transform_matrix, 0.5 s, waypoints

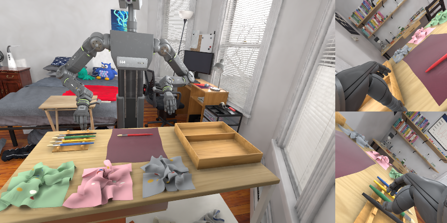R 415 -261 62, 29 0 -96, 96 1 29, 21, tips 13 22 105, 20 56 105, 5 57 106, -8 34 55, -18 33 50. L 359 196 128, 26 0 -97, -97 0 -26, 81, tips 13 10 103, 18 -89 104, 3 -90 105, -11 -90 102, -24 -88 86. Base. Camera 1273 -71 499, -89 26 -37, 25 96 8
right matrix: -0.007 0.958 0.286 0.415 1.000 0.006 0.004 -0.261 0.002 0.286 -0.958 0.062; gripper: 0.021; thumb: 0.013 0.022 0.105; index: 0.020 0.056 0.105; middle: 0.005 0.057 0.106; ring: -0.008 0.034 0.055; little: -0.018 0.033 0.050
left matrix: 0.001 -0.966 0.259 0.359 -1.000 -0.001 0.002 0.196 -0.001 -0.259 -0.966 0.128; gripper: 0.081; thumb: 0.013 0.010 0.103; index: 0.018 -0.089 0.104; middle: 0.003 -0.090 0.105; ring: -0.011 -0.090 0.102; little: -0.024 -0.088 0.086
base: 0.000 0.000 0.000

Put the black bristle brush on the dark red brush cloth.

right matrix: -0.006 0.956 0.295 0.411 1.000 0.007 -0.003 -0.296 -0.005 0.295 -0.956 0.047; gripper: 0.022; middle: 0.005 0.057 0.105; ring: -0.008 0.033 0.055; little: -0.017 0.033 0.050
left matrix: 0.001 -0.966 0.258 0.360 -1.000 0.000 0.002 0.197 -0.002 -0.258 -0.966 0.128
base: 0.000 0.000 0.001
